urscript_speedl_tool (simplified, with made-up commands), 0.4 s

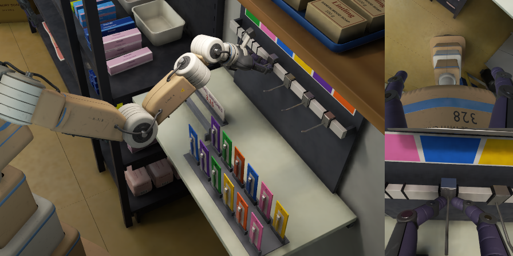R 222 844 1043, 75 53 39, 46 0 -89, 6, tips 0 -11 146, 0 11 147. L -471 687 1048, 0 100 0, 89 0 -45, 126, tips 0 75 146, 0 -74 147. Base. Camera 1124, 1 73 68, 100 -1 0

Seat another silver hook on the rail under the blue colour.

right: speedl(in_tool([-0.020, 0.000, 0.013, 0.00, 0.00, 0.00]), a=5)
right: rq_move(255)
right: set_thumb([0.000, 0.000, 0.000])
right: set_index([0.000, 0.000, 0.000])
left: speedl(in_tool([0.001, 0.001, 0.000, 0.00, 0.00, 0.00]), a=5)
left: rq_move(0)
left: set_thumb([0.000, 0.000, 0.000])
left: set_index([0.000, 0.000, 0.000])
set_base([0.000, 0.000, 0.000])
